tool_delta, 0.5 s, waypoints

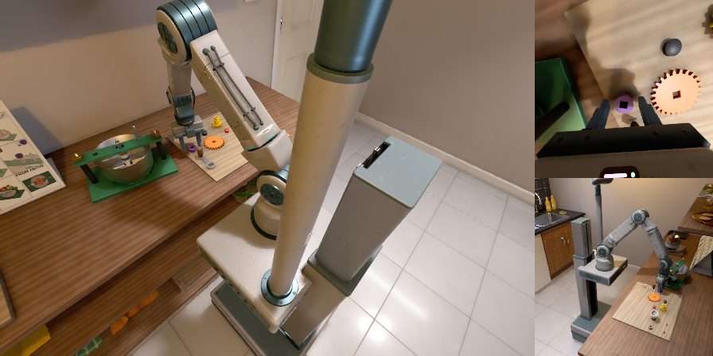R -270 645 749, 0 100 0, 87 0 50, 51. Base. Camera 678, 4 74 68, 100 -6 0

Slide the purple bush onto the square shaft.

R500500498500500500449
